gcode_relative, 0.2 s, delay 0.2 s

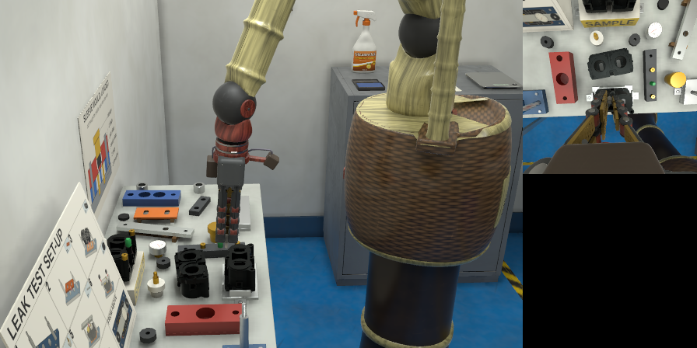R 353 460 982, 7 2 -100, 38 -93 0, 10. Camera -85 1485 1611, 30 -86 -41, -94 -33 0

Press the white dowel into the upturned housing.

G91 G1 X0.2 Y-2.4 Z-8.1 A0.4 B0.3 C0.0 S0.0
